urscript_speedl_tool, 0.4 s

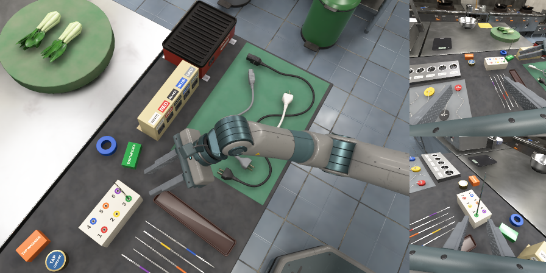R -113 820 220, -72 66 -21, -29 -2 96, 45. L -102 695 -215, -52 59 62, 65 -21 73, 128. Camera 974, 2 92 38, 100 -2 0

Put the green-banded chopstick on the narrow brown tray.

speedl(in_tool([0.001, -0.003, 0.038, 0.01, -0.03, 0.03]), a=5) # right
rq_move(166) # right
speedl(in_tool([0.000, 0.000, 0.000, 0.00, 0.00, 0.00]), a=5) # left
rq_move(0) # left
